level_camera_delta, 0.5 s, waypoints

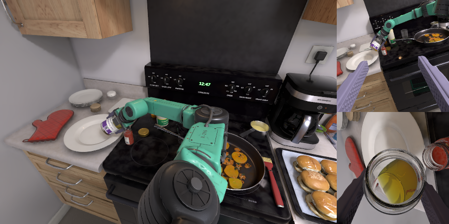R -262 472 584, -62 67 41, 49 74 -45, 69. L -379 213 -113, 42 18 89, 88 15 -44, 80. Camera 1510, 0 56 83, 100 0 0

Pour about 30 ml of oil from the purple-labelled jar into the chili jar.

R501499500500500500490 L500500500500500500500
